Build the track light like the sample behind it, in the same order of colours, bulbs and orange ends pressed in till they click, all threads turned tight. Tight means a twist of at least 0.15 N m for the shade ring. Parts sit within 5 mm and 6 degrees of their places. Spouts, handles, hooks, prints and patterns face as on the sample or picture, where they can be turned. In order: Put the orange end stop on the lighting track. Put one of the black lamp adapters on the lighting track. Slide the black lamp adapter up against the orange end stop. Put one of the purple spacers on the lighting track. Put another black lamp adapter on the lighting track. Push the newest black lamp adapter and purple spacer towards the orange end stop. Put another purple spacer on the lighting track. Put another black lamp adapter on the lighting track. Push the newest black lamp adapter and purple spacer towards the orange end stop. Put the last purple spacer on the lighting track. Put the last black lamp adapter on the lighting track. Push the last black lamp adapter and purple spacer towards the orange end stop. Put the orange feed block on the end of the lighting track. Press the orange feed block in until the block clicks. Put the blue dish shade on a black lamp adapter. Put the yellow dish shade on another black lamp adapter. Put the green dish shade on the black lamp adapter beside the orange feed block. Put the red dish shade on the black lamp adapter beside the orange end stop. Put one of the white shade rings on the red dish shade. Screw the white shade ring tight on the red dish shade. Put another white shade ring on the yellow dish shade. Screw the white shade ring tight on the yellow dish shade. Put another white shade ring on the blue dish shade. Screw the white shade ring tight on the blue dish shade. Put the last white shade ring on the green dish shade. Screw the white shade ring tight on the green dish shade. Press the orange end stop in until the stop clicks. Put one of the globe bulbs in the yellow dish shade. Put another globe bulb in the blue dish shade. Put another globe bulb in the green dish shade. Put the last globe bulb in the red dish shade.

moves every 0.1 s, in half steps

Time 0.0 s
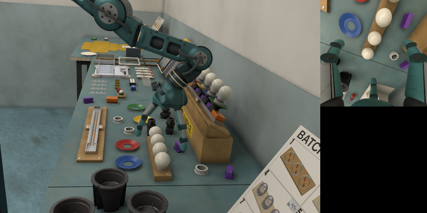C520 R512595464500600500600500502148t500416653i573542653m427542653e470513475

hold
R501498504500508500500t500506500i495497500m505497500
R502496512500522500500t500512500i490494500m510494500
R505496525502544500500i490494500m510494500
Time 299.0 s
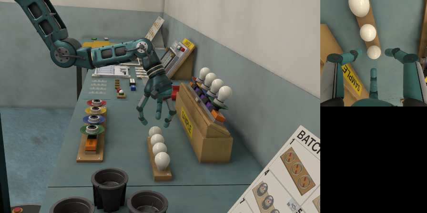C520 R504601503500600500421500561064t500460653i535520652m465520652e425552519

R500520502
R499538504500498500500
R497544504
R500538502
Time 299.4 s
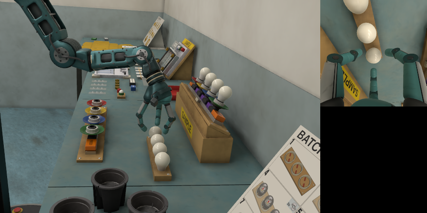C520 R504608504500600500420500560064t500460653i535520652m465520652e424552520

R500524500
hold
hold
hold
Rt500506500i495497500m505497500
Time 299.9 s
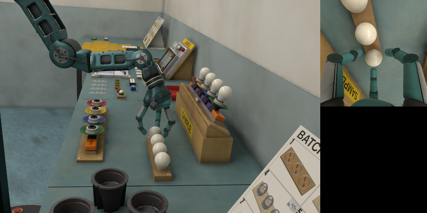C520 R504610504500600500420500560063t500460653i535520652m465520652e424552520

Rt500512500i491495500m509495500
Rt500513500i490494500m510494500
Rt500512500i490494500m510494500
Rt500504499i495497499m504497499
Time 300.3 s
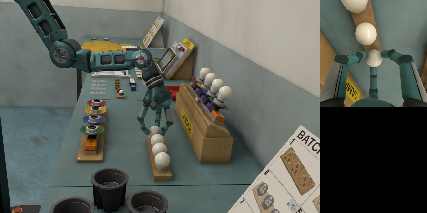C520 R504610504500600500420500560039t500473653i525514653m475514653e424552520

Rt500512495i485491494m515491494
Rt500521489i474485485m526485485
Rt500527486i468482479m531482480
R500494500t500525487i469482480
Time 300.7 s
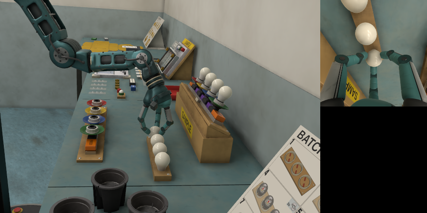C520 R504610504500600500420500560034t500475651i523513651m478513651e424552520

R500484500t500519492i476486487m523487487
R495472503t500517493i479488489m520488489
R487460508
R463456521
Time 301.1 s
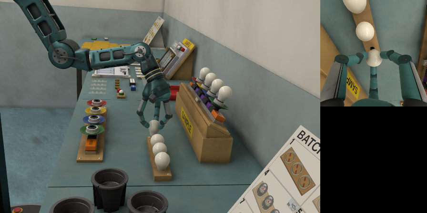C520 R502603505501600500420500560035t500475652i523513651m478513651e423553520

R432454539
R403458555t500520491i476486487m524486487
R390462563t500522489i473484484m526485484
R384468567500500502500t500525487i470482481m529483481
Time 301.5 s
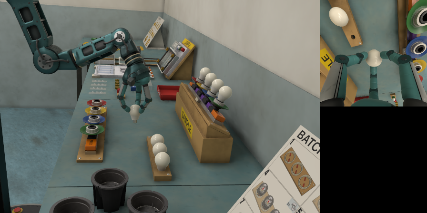C520 R482595517501600500420501560034t500475651i523513651m478513651e408560524

R383472569
R383474569t500524488m529483482
R381476568
R388484563
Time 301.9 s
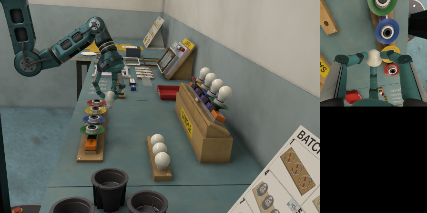C520 R458589532501600499420501560034t500476651i523513651m478513651e390564526

R403496555
R430506541
R462514523
R487514508
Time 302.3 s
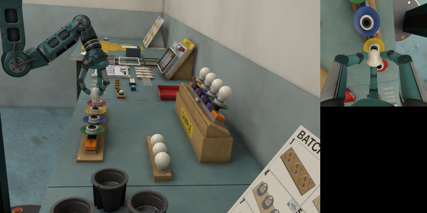C520 R445591539501600500420501560034t500476651i523513651m478513651e380564523

Rt500519492i477486487m523486488
Rt500516493i479487489m520488489
Ri479487489
Ri479487489
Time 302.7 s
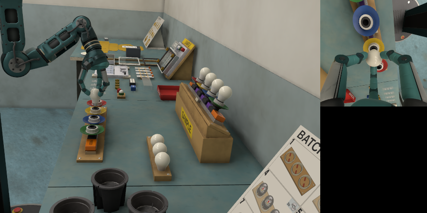C520 R445591539500600500420500560035t500475651i523513651m478513651e379564522

hold
hold
R502506500
R502514502
R500520500
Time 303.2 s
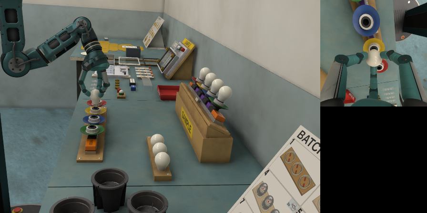C520 R445592539500600500420500560035t500475651i523513651m478513651e379564522

R498522500
R498516500
hold
hold
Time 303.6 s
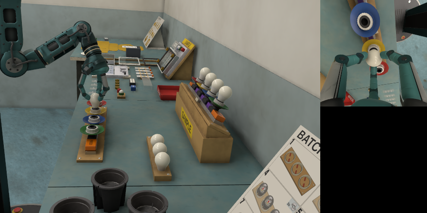C520 R445596539500600500420500560035t500475651i523513651m478513651e378564521

hold
R500506500i479486489m520487489
R500512500i479486489
R500516500i479486489m520487489
R500520500t500518492i477485487m522487488
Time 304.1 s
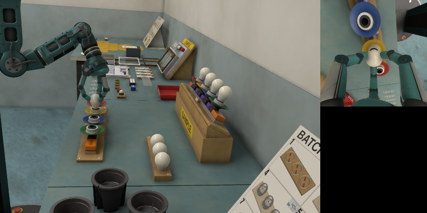C520 R445597539500600500420500560035t500475651i523513651m478513651e377564521

R500526500t500521491i474484485m525485486
R500530500t500524489i471483483m528484483
Rt500525488i470483482m529483482
hold
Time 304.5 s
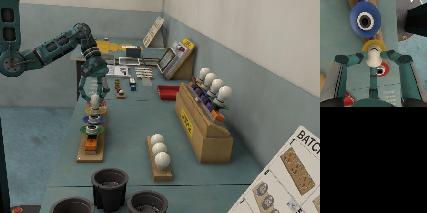C520 R445597539502600500420501560035t500475651i523513651m478513651e377564521

hold
R500516500t500513495i484491493m516491493
R498506500t500499500i499500500m501500500
R500506500i501500500m499500500
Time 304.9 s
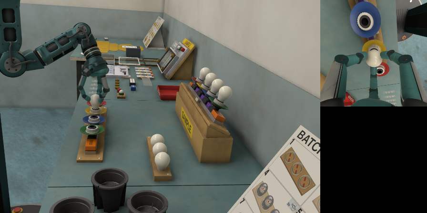C520 R445597539501600500420501560036t500475651i523514651m477513651e377564521

R500506500500502502500t500498500i501501500m499501500
Rt500498500i501501500m499501500
Rt500497500i502501500m498501500
Rt500490501i508505501m492505501
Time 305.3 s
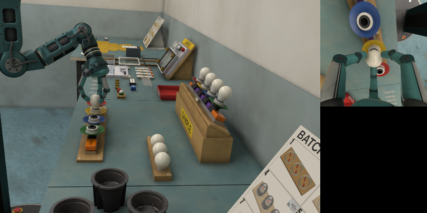C520 R445597539500600500421500561041t500472652i526515651m475514651e377564521

R500502500500502500500t500486500i512507501m488507501
Rt500489500i510506501
R498496500500502500500t500495500i504502501m495503501
R498482500
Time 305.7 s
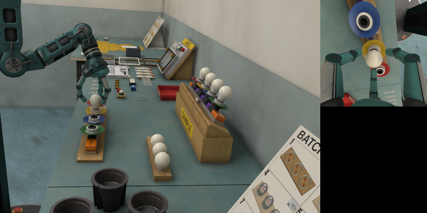C520 R445597539500600500422500562066t500459652i536521652m464521652e377564521

R502464500
R511456493
R525458481
R552474459
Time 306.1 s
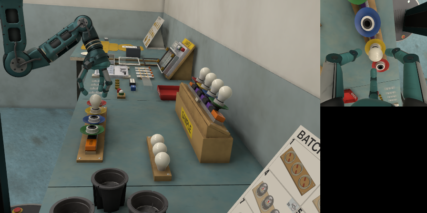C520 R447589537500600500422500562065t500459652i535520653m465520653e382564524

R575490438
R591502424
R600510419500498500500
R602516419
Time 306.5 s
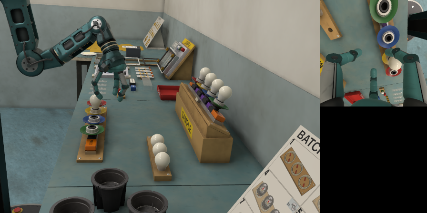C520 R465589522499600500421499562065t500459652i535520653m465520653e395563525

R602516419
R602516419
R602518417
R600522417498498498500
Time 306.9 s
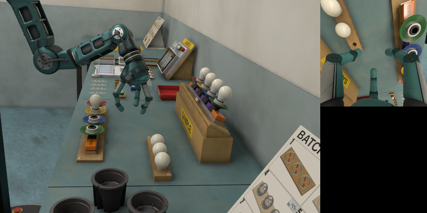C520 R486592505499600501421499561065t500459652i535520653m465520653e412558520

R598526421
R584530433
R566532449
R538530471
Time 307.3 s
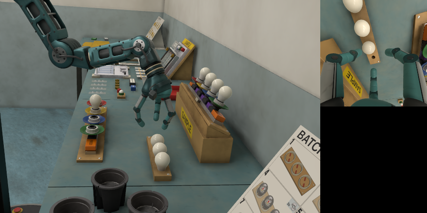C520 R504598490499600500421499561065t500459652i535520653m465520653e427550514

R518522490
R504512501
hold
hold
